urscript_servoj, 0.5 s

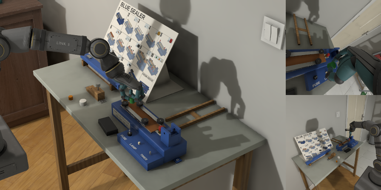R joints 21 17 -5 86 -22 46 40, 511 -255 159, 1 0 -100, 59 -81 0, 6, tips 15 25 91, 16 50 92, 6 38 53. Torso joints 418. Base. Camera -154 -1374 1018, 45 71 -54, 84 -54 0
servoj([0.3729, 0.2885, -0.0800, 1.4987, -0.3763, 0.8061, 0.6904])
rq_move(235)
set_thumb([0.015, 0.025, 0.091])
set_index([0.016, 0.050, 0.092])
set_middle([0.006, 0.038, 0.053])
set_torso([0.418])
set_base([0.000, 0.000, 0.0000])

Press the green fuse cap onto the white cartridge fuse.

servoj([0.4238, 0.2538, -0.0331, 1.5221, -0.4434, 0.8575, 0.7889])
rq_move(255)
set_thumb([0.018, 0.041, 0.083])
set_index([0.018, 0.035, 0.084])
set_middle([0.006, 0.038, 0.054])
set_base([0.000, 0.000, -0.0001])
